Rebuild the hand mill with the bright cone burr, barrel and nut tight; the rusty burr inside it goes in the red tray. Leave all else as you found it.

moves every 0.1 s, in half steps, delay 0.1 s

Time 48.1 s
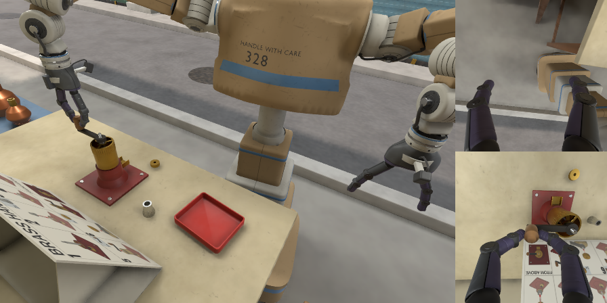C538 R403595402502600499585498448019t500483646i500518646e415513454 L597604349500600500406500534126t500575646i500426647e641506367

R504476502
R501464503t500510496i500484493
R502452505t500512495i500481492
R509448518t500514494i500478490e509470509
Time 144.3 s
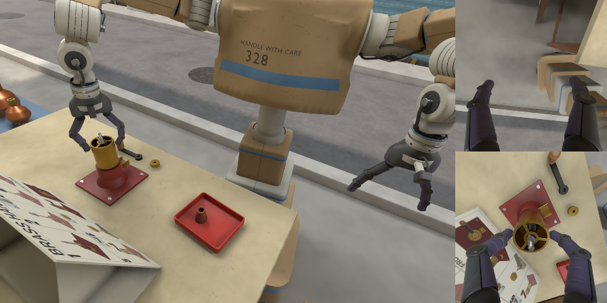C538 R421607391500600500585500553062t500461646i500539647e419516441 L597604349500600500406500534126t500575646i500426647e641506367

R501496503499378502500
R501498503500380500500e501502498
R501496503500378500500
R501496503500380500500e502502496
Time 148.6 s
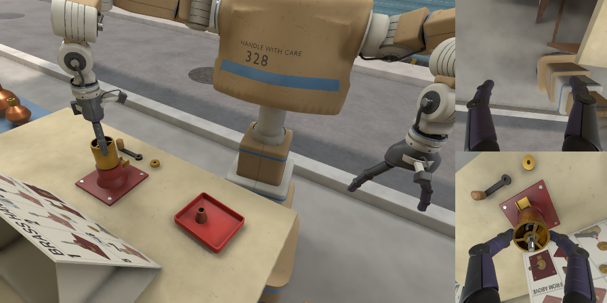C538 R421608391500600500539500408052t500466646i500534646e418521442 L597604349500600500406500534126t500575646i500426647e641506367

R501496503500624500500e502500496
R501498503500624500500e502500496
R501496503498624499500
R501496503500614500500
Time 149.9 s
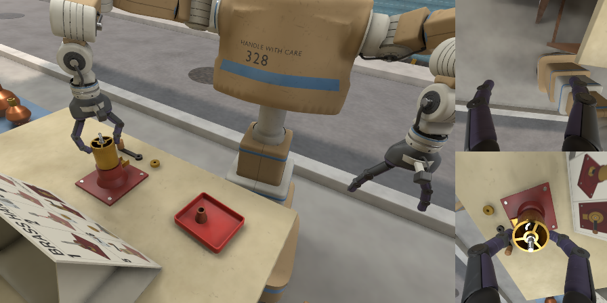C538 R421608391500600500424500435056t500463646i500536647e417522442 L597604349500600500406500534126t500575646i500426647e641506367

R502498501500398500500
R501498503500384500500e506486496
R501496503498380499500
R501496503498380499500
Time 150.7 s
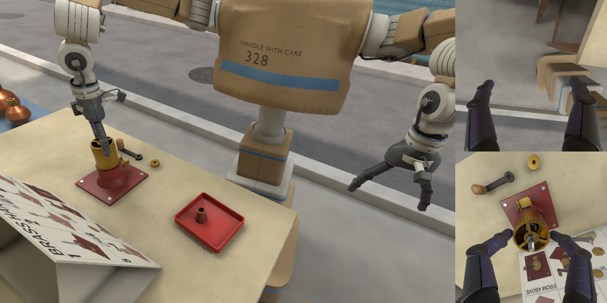C538 R421608391500600500567500425062t500461646i500539647e419517441 L597604349500600500406500534126t500575646i500426647e641506367

R501498503500382500500
R501498503500382500500
R501496503500380500500e503504495
R503496504500380500500
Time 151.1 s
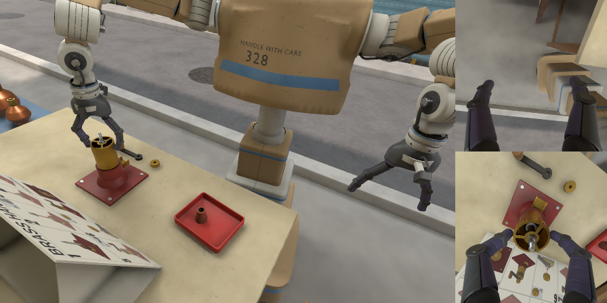C538 R421608391500600500600500491062t500461646i500539647e419516441 L597604349500600500406500534126t500575646i500426647e641506367

R501498503499380502500e500508496
R502498501499380502500
R501498503500392500500
R502496501500430500500e503502495
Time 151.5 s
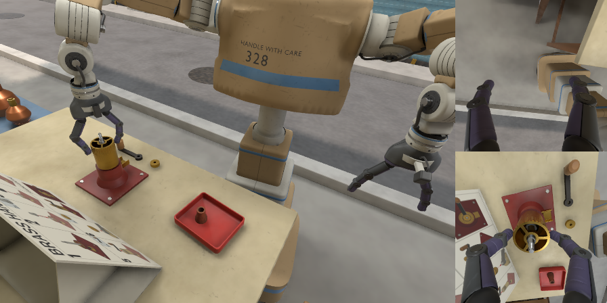C538 R421608391500600500564500577062t500461646i500539647e419517441 L597604349500600500406500534126t500575646i500426647e641506367

R501496503500472500500
hold
hold
Rt500505500i500495500
hold
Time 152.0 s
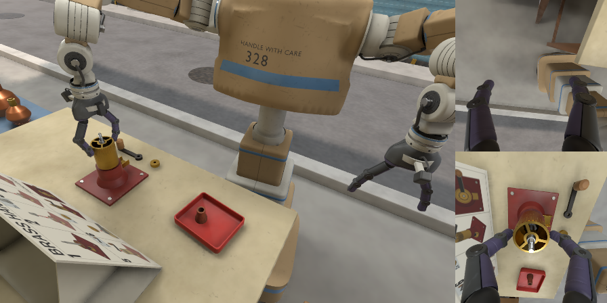C538 R421608391500600500546500589062t500461646i500539647e419517441 L597604349500600500406500534126t500575646i500426647e641506367

Rt500505500i500495500
Rt500501500i500499500
Rt500515497i500478495
Rt500529491i500458485
R501498503500508500500t500539484i500446473
R501498503500546500500t500536486i500450476
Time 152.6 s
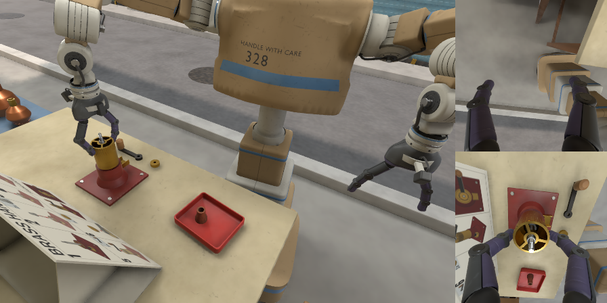C538 R421608391500600500546500589052t500465646i500534646e419517441 L597604349500600500406500534126t500575646i500426647e641506367

R501498503500586500500t500535487i500452478
R503496504500606500500t500532489i500455481
R504496502500612500500t500530490i500457483
R502498501500612500500t500529491i500459484e500508496
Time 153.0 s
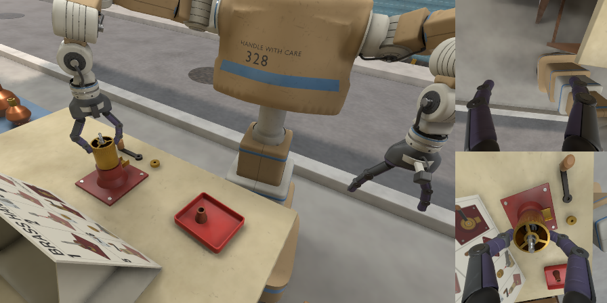C538 R421608391500600500578500563051t500466645i500534646e418519442 L597604349500600500406500534126t500575646i500426647e641506367

R502498501499612502500t500528491i500460485
R502496501499610502500t500527492i500461486e503500495
R502498501500610500500
R502498501500610500500e503502493
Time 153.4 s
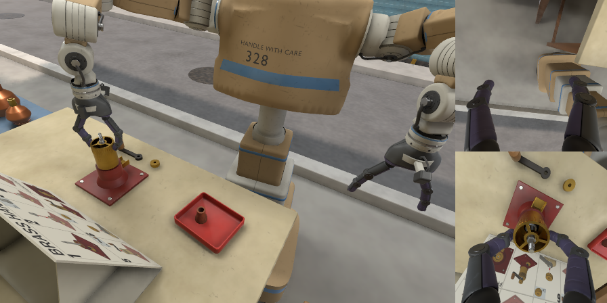C538 R421608391500600500597500477051t500466645i500534646e418520442 L598604349500600500406500534126t500575646i500426647e641506367

R502496501500614500500e505496494
R500496500500612500500
R499498502500610500500t500526492i500463486e503500495
R499498502500612500500i500463487
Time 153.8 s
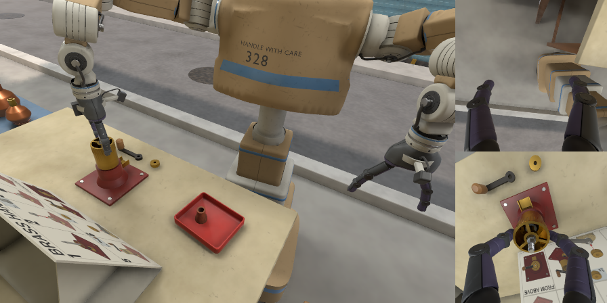C538 R421608391500600500559500420052t500466645i500534646e418521442 L597604349500600500406500534126t500575646i500426647e641506367

R499498502500610500500e503500495
R499498502500600500500e505494494
R499498502500586500500t500527492i500462486
R496498503500564500500
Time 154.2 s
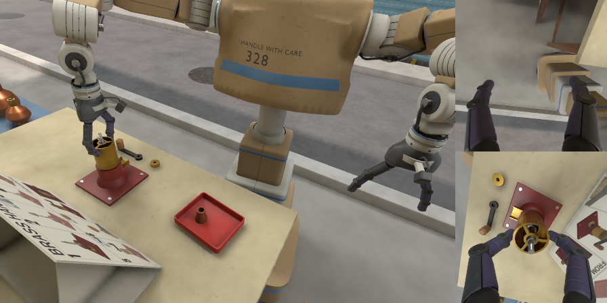C538 R422608391501600500486500401051t500466645i500534646e418520442 L598604349500600500406500534126t500575646i500426647e641506367

R499496502500544500500
R501496503500526500500t500526493i500463487
hold
hold
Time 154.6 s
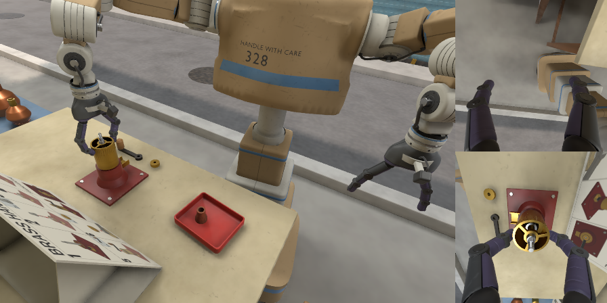C538 R421608391500600500449500414051t500466645i500534646e418521442 L597604349500600500406500534126t500575646i500426647e641506367

hold
Rt500513497i500480495
Rt500500499i500499500
Rt500498500i500502500
R502494501t500496500i500504500
R502486501t500493500i500507500
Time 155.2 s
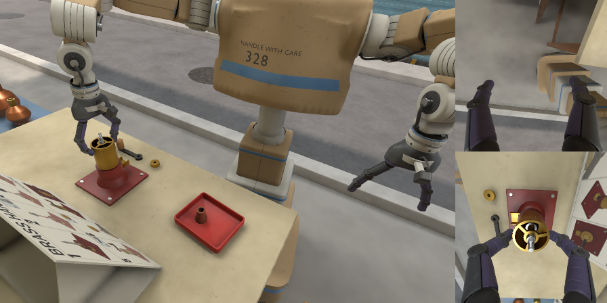C538 R421608391500600500448500414055t500464645i500535646e417521442 L597604349500600500406500534126t500575646i500426647e641506367

R502476501t500492500i500507500
R503462504t500495500i500505500e508476497
R503448504500498500500t500499500i500502500e513458500
R501440503500486500500
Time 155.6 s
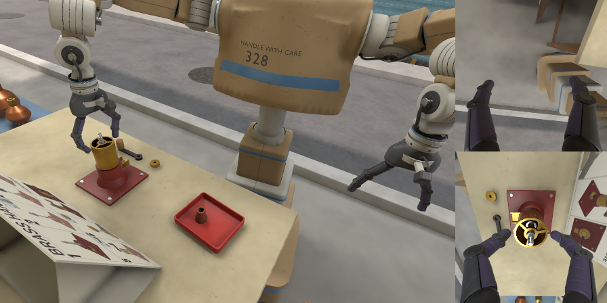C538 R421605391501600500446500416069t500457646i500542647e418518443 L597604349500600500406500534126t500575646i500426647e641506367

R500440504500470500500e515458501
R499446520502452501500e512456512
R496454540502442501500e500464531
R490472571500436500500e481484562
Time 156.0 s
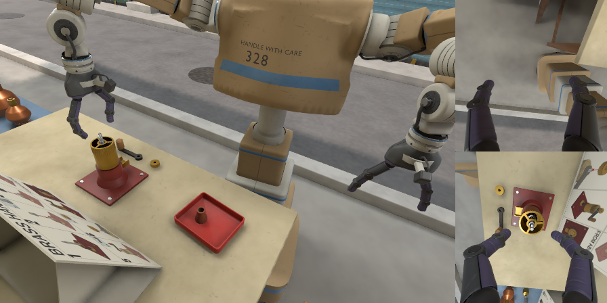C538 R421592392500600500465500406070t500457646i500543647e420509445 L597604349500600500406500534126t500575646i500426647e641506367

R486494593500436500500e469504583
R486528598500436500500e468524580
R488554590502434501500e469542569
R488574574502436501500e473556551
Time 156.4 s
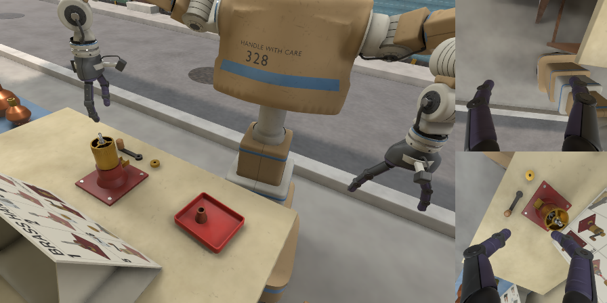C538 R418591409500600499511499401070t500457646i500543647e415509462 L598604349500600500406500534126t500575646i500426647e641506367

R490584566502436501500
R493590559502434501500
R496590549500436500500e486566529
R497582538500440500500e489562522
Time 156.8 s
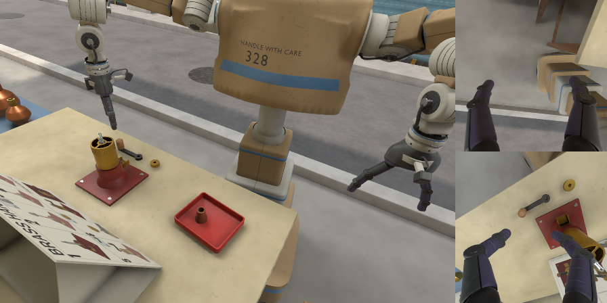C538 R416608423500600500555500416070t500457646i500543647e410521473 L597604349500600500406500534126t500575646i500426647e641506367

R498568528500446500500e493548514
R499544515499458502500e497530505
R501526507499472502500
R501512503499484502500
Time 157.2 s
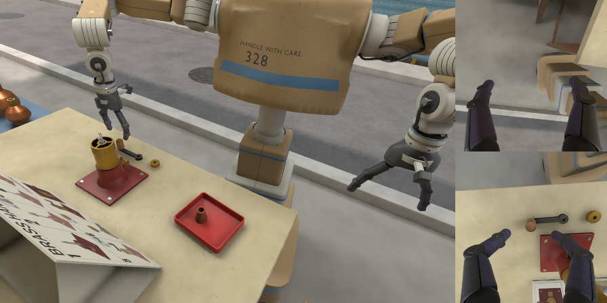C538 R415622429501600500580500440070t500457646i500543647e408531477 L597604349500600500406500534126t500575646i500426647e641506367

hold
hold
hold
R502506501500498500500t500505500i500495500
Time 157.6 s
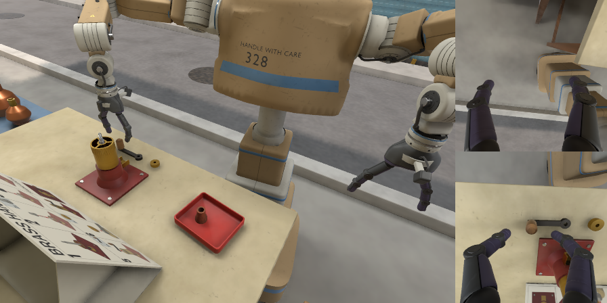C538 R415625429500600500586500449070t500457646i500543647e408532476 L597604349500600500406500534126t500575646i500426647e641506367

R502516501500496500500
R500524500500494500500t500505500i500495500e498514490 Le497500496
R501526498500494500500t500505500i500495500e500520491 Le498500495
R502524501t500505500i500495500
